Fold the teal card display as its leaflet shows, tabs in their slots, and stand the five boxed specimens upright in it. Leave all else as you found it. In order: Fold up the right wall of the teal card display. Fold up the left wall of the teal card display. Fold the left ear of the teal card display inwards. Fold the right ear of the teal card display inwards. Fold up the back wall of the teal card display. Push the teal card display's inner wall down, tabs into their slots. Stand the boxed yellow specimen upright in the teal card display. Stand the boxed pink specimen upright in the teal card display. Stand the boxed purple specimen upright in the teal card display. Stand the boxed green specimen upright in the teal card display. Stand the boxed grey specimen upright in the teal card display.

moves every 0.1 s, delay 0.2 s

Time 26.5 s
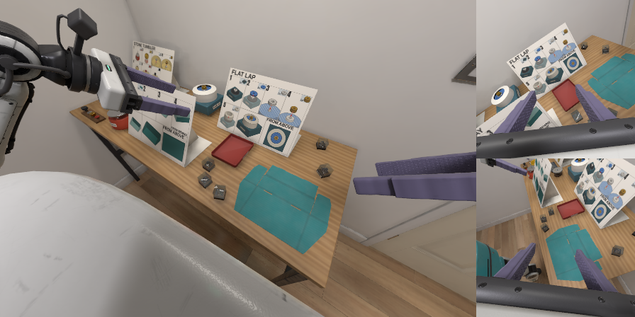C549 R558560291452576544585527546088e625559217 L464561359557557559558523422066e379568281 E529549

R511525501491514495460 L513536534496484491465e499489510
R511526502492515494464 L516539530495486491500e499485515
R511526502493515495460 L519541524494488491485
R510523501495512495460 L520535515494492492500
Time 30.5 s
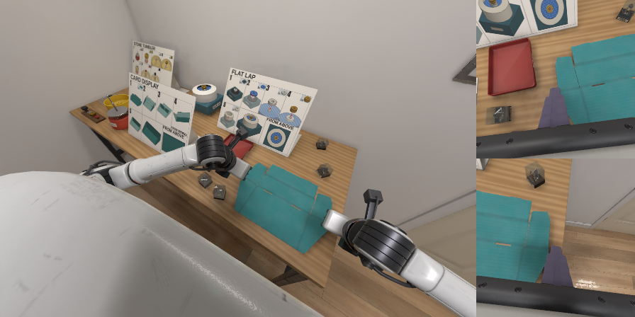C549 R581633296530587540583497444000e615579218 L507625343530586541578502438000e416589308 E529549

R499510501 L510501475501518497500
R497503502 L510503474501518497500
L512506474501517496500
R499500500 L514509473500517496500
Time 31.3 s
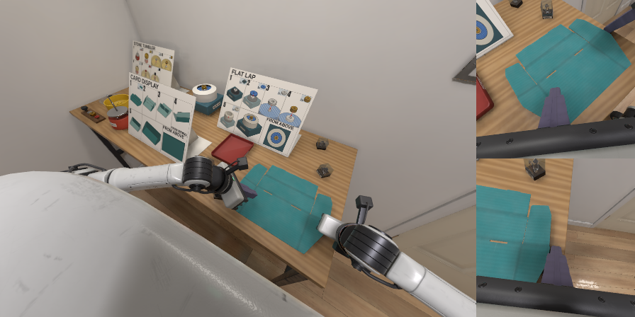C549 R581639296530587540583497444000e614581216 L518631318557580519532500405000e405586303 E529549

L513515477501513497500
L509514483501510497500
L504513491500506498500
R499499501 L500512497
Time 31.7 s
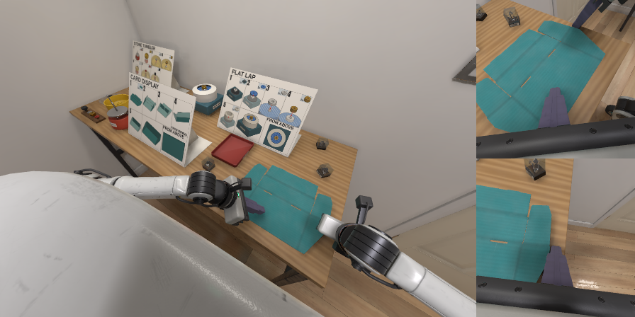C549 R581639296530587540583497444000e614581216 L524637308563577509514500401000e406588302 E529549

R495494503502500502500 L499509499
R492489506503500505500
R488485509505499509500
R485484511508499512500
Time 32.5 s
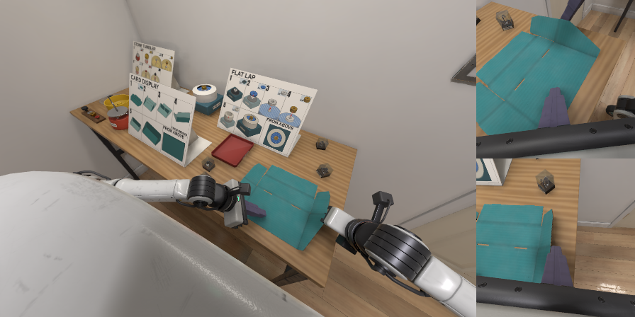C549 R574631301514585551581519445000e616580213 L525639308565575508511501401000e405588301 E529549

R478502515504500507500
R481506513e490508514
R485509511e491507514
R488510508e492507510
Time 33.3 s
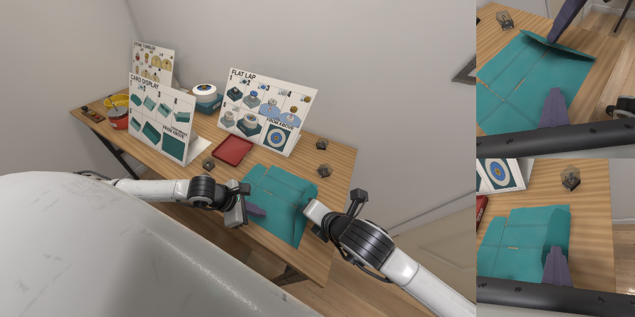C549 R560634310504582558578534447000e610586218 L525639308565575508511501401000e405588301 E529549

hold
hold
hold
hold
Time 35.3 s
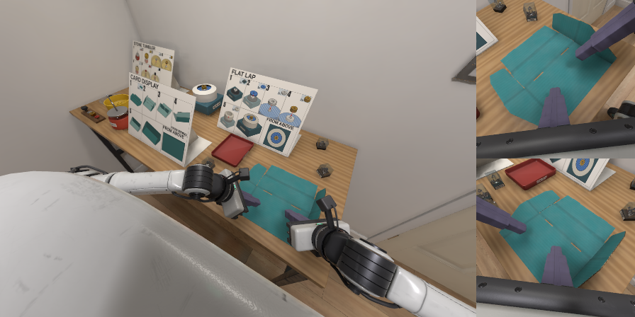C549 R542629304485577562599507515000e614580220 L518631316557580519532500405000e406587303 E529549

R494519494501493497500e500502497 L487500528499483503500
R495523494500498499500 L487499528499483503500
R497520496 L486499528499483503500
R499515498 L486499527499483503500
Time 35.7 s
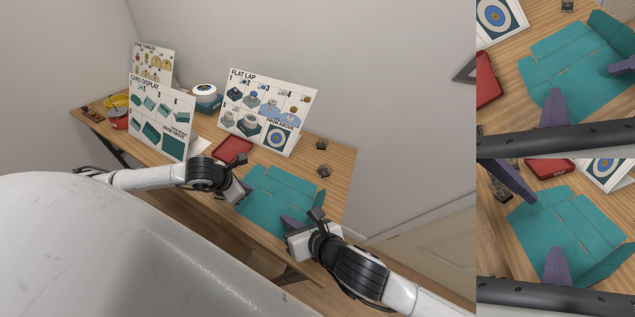C549 R539637302481577561595500530000e614580219 L512630330545583532558500419000e408588303 E529549

R500509499 L487499527499483503500
L487500527499483503500
L488504524500485503500
L491510519500488503500
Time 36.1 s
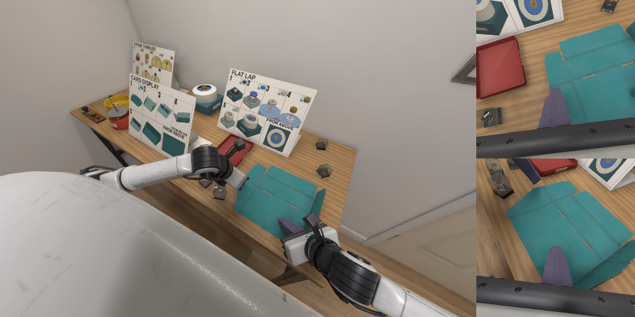C549 R539639302481576562595500530000e614581218 L506630342532586541577501437000e412590305 E529549

L495520511500493502500
L499526503
L502519499
L504505498500500499500
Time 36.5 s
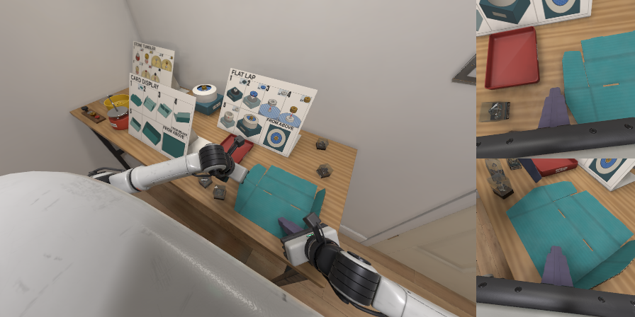C549 R539639302481576562595500530000e614581218 L503636347524587544584504446000e415592305 E529549

L507494496498500497500
L510488494496500495500
L512486493494500492500
L515485491493501488500
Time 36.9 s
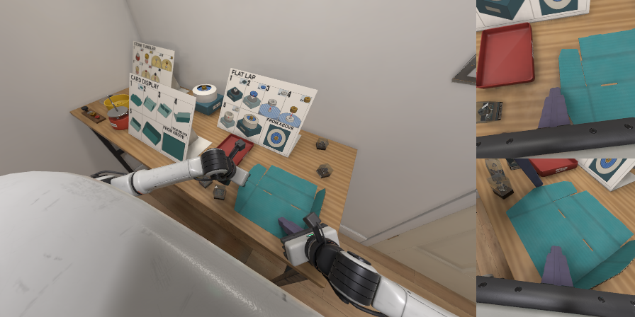C549 R539639302481576563595500530000e614581218 L506637346527587542584499446000e415593304 E529549

L519487488492501486500
L522491485491501486500
L527496482491501487500
L526498484493500489500
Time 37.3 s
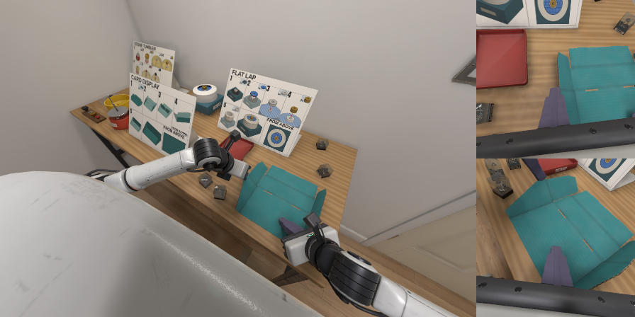C549 R539639302481576563595500530000e614581218 L512630341543584532582478447000e413592303 E529549

L523502486496500493500
L520506488
L516510491
L512511493
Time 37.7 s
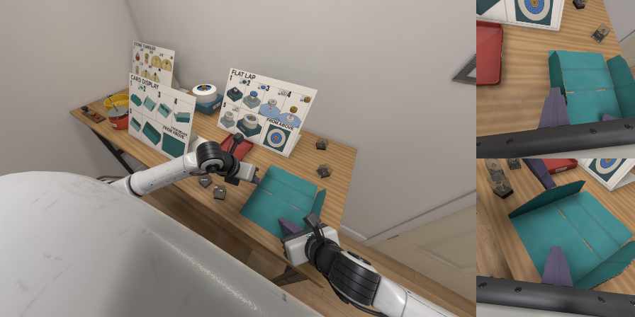C549 R539639302481576563595500530000e614581218 L522631335552581527579466449000e417597300 E529549

L507507496
hold
hold
hold
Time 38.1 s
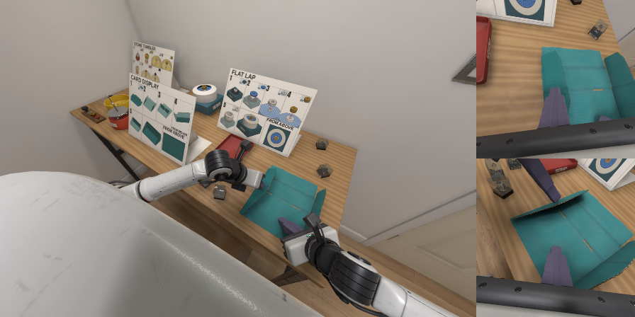C549 R539639302481576563595500530000e614581218 L526634333552581527579466449000e420599299 E529549

hold
hold
hold
L489493508498501499500
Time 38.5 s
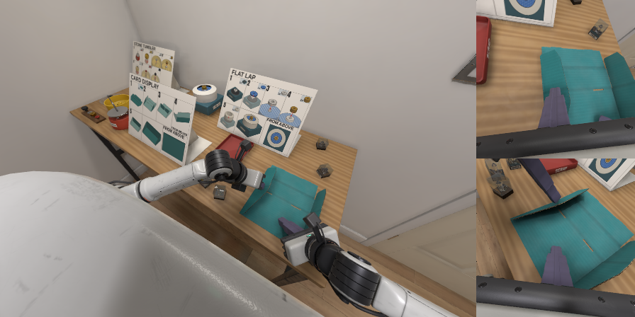C549 R539639302481576562595500530000e614581218 L526634333552581527579466449000e420599299 E529549

L478487516497501498500
L472492520498501498500
L476500521499502498500
L490506523500507501500
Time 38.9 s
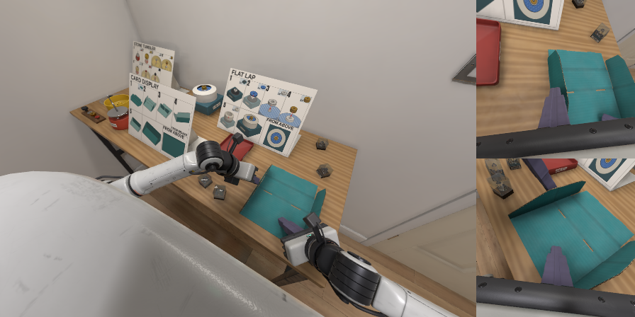C549 R539639302481576563595500530000e614581218 L519630337554581524578463449000e415595300 E529549

L505509524500512505500
L514510524501515506500
L517510524501515506500
L517510523500515506500
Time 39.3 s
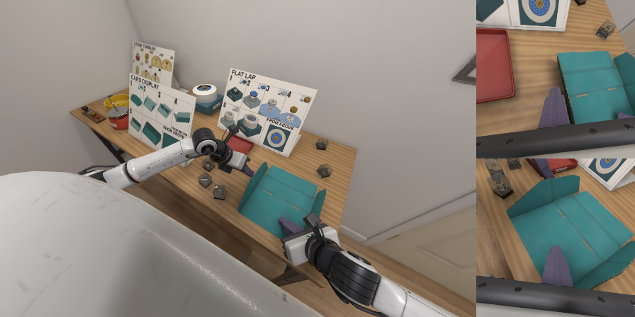C549 R539639302481576563595500530000e614581218 L518633349553583515570467437000e415590307 E529549

L517508520501515505500
L520501509502513505500
L524493496502511505500
L525490486501511507500
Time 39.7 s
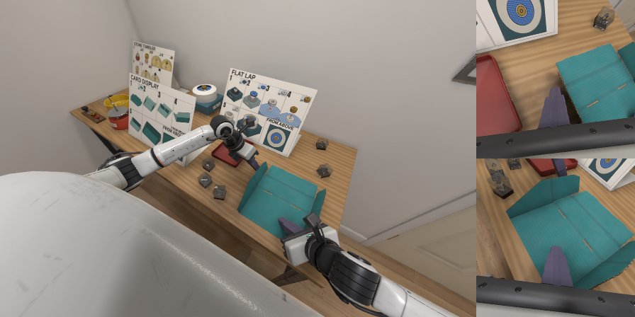C549 R539639302481576562595500530000e614581217 L526636356548587505557473422000e429588316 E529549

L522491480499511510500
L518492475498511511500
L512493472498512512500
L505494469499512512500
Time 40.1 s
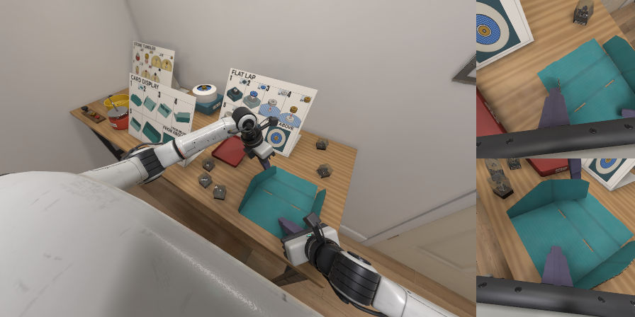C549 R539639302481576563595500530000e614581218 L535632349538592498547479414000e440585320 E529549

L500495468501512512500
L493497469504512511500
L487499471506512509500
L482501475506512507500
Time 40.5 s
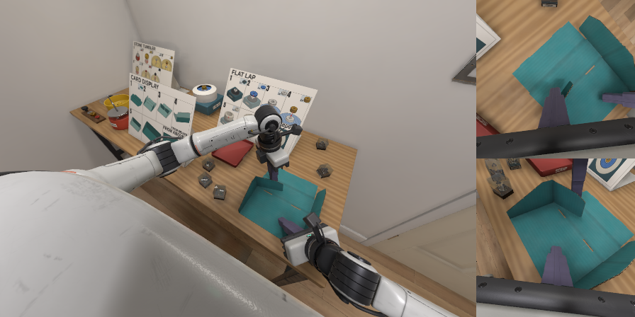C549 R539639302481576563595500530000e614581218 L536630333518598495532489406000e452582323 E529549

L480502480505511506500
L480503485503509505500
L482503488502508504500e487493505
L490501482498505498500e483496503
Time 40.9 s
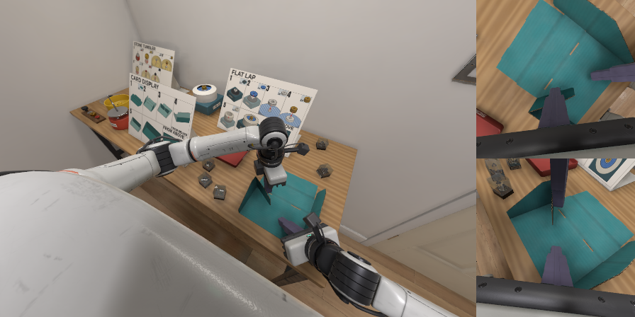C549 R539639302481576563595500530000e614581218 L528630324509600501517499402000e450582323 E529549

L498497476494502492500
L502496472492501489500
L503497474493500488500
L501503482497500486500
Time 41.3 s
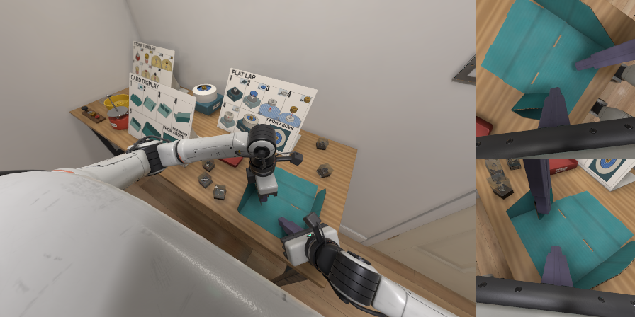C549 R539639302481576563595500530000e614581218 L525629315515599497511495401000e443581323 E529549

L500509492503499484500
L500512497505498483500
L500512498506498483500
L500511497506498483500e460505475
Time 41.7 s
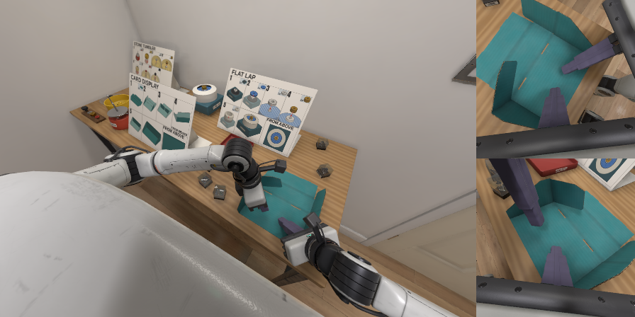C549 R539639302481576563595500530000e614581218 L525632308540592497510493401000e425586316 E529549

L500510497506499484500e463505472
L500511499505499486500
L500512499503499490500
L500512499502499495500
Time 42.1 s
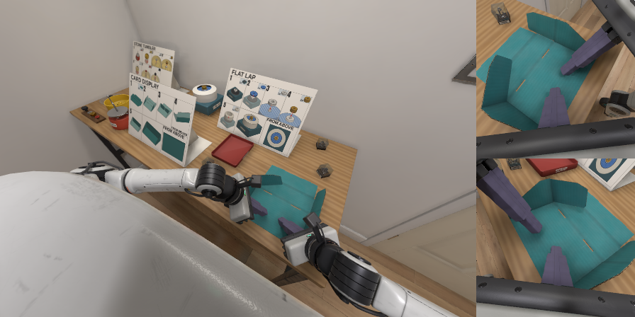C549 R539639302481576562595500530000e614581218 L525636307559581505511498401000e412588308 E529549

L499512500
L499509500
hold
hold
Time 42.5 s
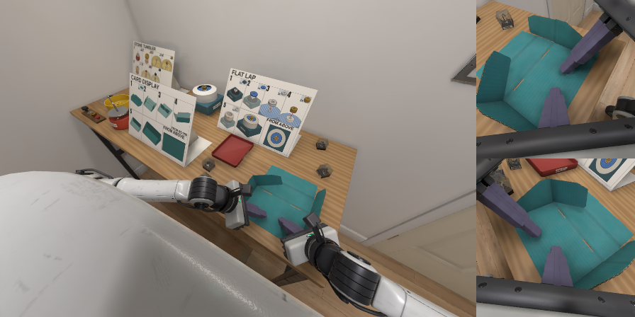C549 R539639302481576563595500530000e614581218 L525639307565575508512501401000e406588302 E529549

R510491495496499499500
R521475492493498498500
R529467499494496497500
R535473506494495495500
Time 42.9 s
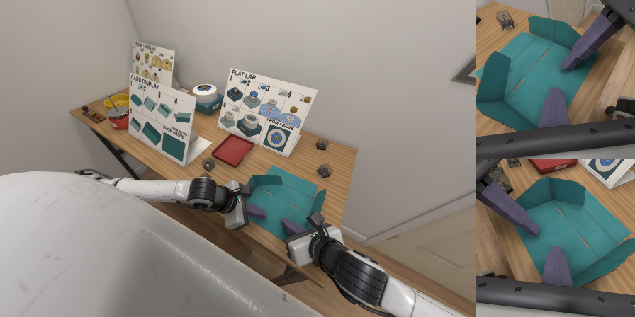C549 R542636300481578560595500531000e615579217 L525639307565575508512500401000e406588302 E529549

R540478513494495494500
R543482517494495494500e512467503
R544488519495496495500e509473501
R545494519497497496500
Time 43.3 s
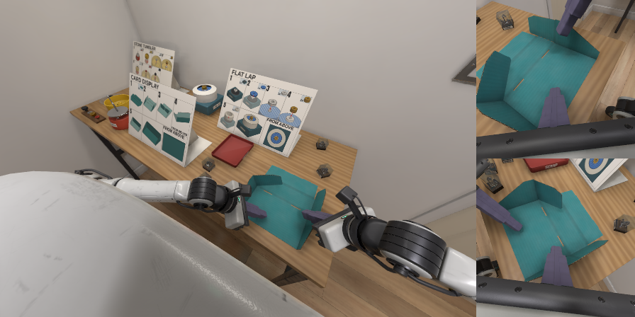C549 R560624304484585550592495539000e624561217 L525639307565575508512500401000e406588302 E529549

R543503519498498497500
R539513519 L499509500499500502500
R528522518
R515528516
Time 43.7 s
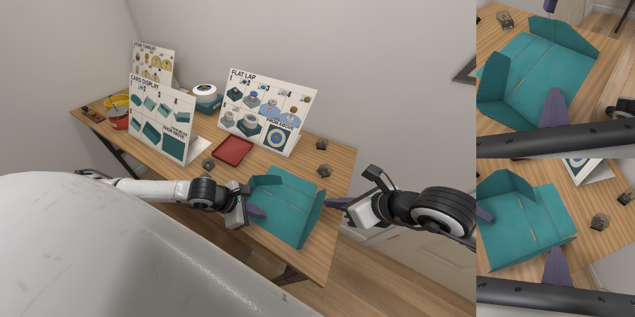C549 R579625313485587547590493542000e626556217 L525639307565575508512500401000e406588302 E529549

R503526515501499499500
R495519516500497498500
R486506517497495498500
R478495517493494498500
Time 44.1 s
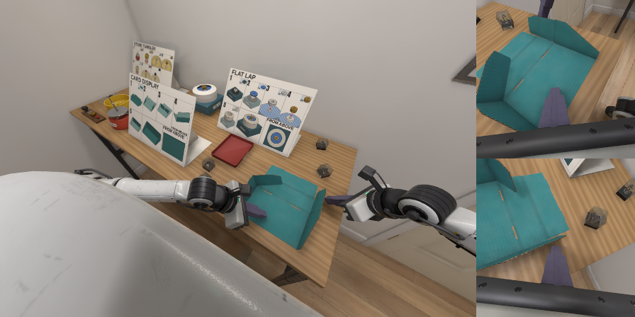C549 R582634319485587547590492543000e624560220 L525639307565575508512500401000e406588302 E529549

R473491513491494499500e486491538
R470491508490494500500
R469493500488494499500
R469494494488494498500
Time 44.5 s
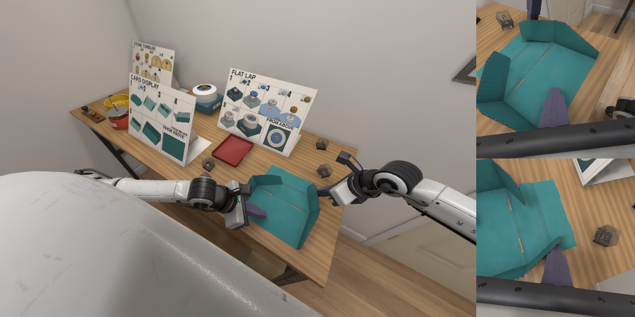C549 R571632325483593533585497553000e617558237 L525639307565575508512500401000e406588302 E529549

R471495489489494495500
R473496483491493493500
R477498478493492492500
R482500475494493491500
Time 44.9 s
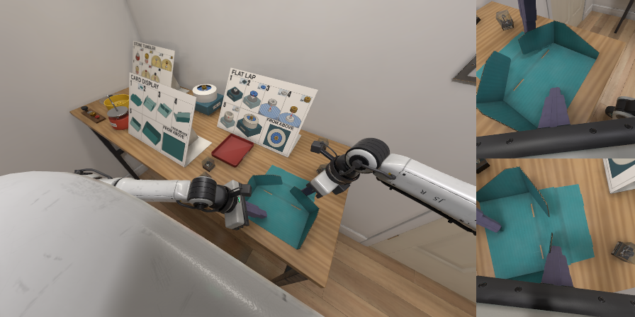C549 R559630322486597518580501560000e611556247 L525639307565575508512500401000e406588302 E529549

R489501475496493493500
R494503476497494495500
R497504478497495496500
R499503484498495497500
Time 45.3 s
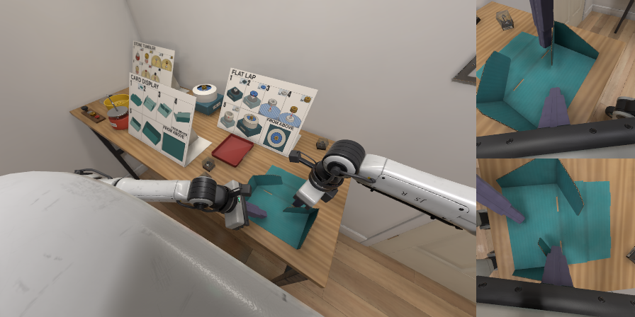C549 R552630310496599509572496569000e607553252 L525639307566575508512500401000e406588302 E529549

R503500507501497503500
R507498531505499509500
R513498539507499512500
R519500537508499512500
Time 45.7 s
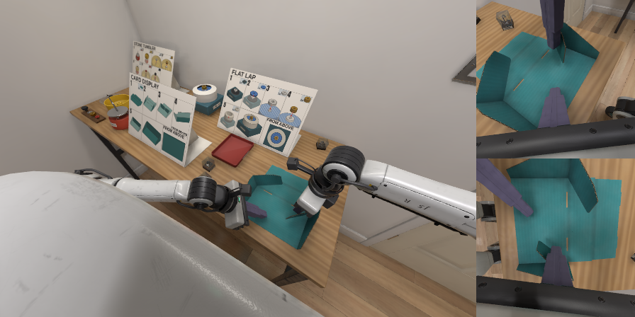C549 R552630309495599510568496573000e608553251 L525639307566575508512500401000e406588302 E529549

R518503538508500511500
R513505539507500509500
R508506540507500506500
R506507540507500505500
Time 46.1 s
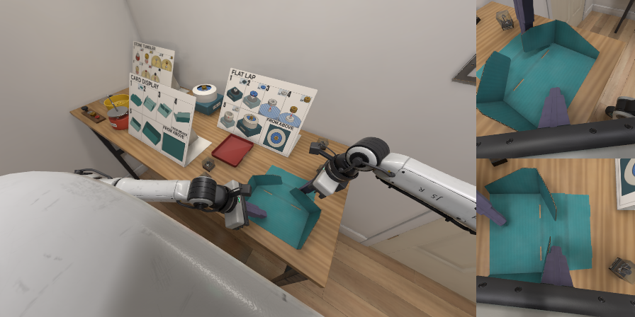C549 R559630326478595520568500573000e610557247 L525639307565575508512500401000e406588302 E529549

R504506541508500505500
R504506541508500506500
R504507541507501506500
R504506539506501505500
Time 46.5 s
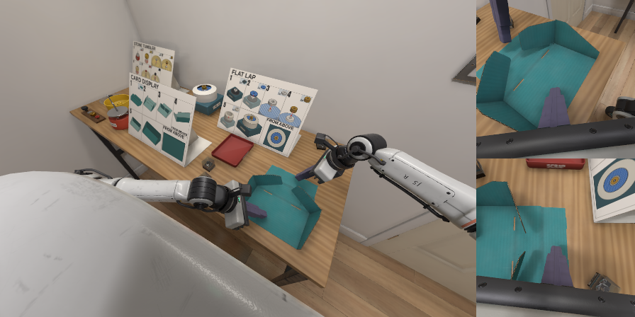C549 R562633346469590531568498574000e603562253 L525639307565575508512500401000e406588302 E529549

R502504524504500502500
hold
R500500502
hold
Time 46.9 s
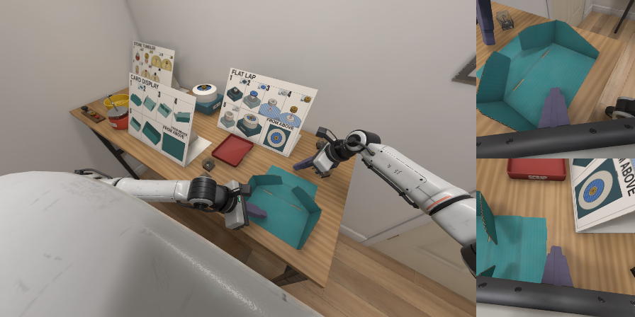C549 R563635356465586536568497573000e595564259 L525639307565575508512500401000e406588302 E529549

hold
R499506500
R499512499
R499514499
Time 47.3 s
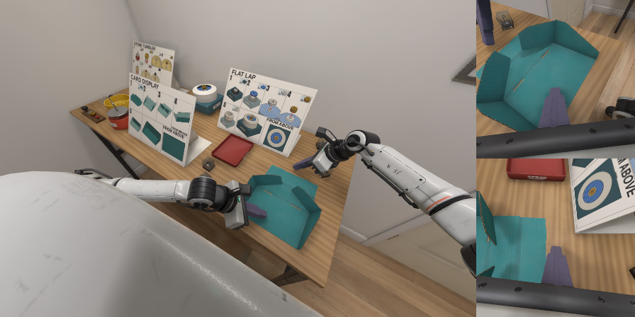C549 R563635357465586537568496573000e596564259 L525639307565575508512500401000e406588302 E529549

R499513499
R497508496
R495501493
R495494493
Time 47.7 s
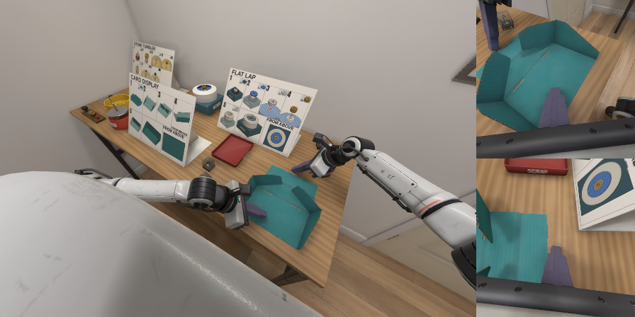C549 R562640356465586537568496573000e595567258 L525639307565575508512500401000e406588302 E529549

R497486496500500501500
R495482494
R494483492
R492485490
